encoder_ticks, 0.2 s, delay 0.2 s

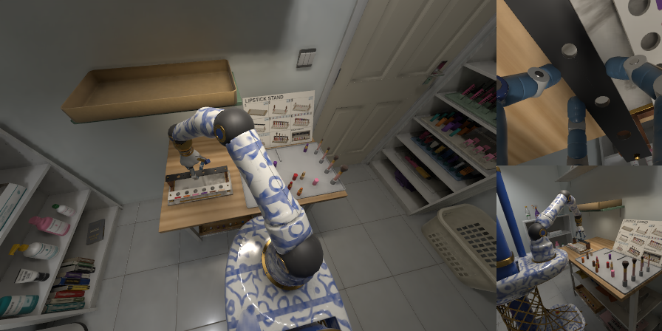R joints -20 50 21 80 -20 54 -74, 523 300 88, 0 0 -100, -50 87 0, 39, tips 0 -27 145, 31 16 146, -19 8 146. Torso joints 504. Base. Head -11 54. Camera 12 137 770, 58 -12 -80, -20 -98 0
1819,2618,2284,2959,1820,2657,1206,39,0,-27,145,31,16,146,-19,8,146,504,0,0,2048,1919,2657

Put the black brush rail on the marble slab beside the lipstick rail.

1819,2620,2284,2960,1819,2654,1207,46,0,-31,145,35,18,147,-22,10,146,504,0,0,2048,1920,2657
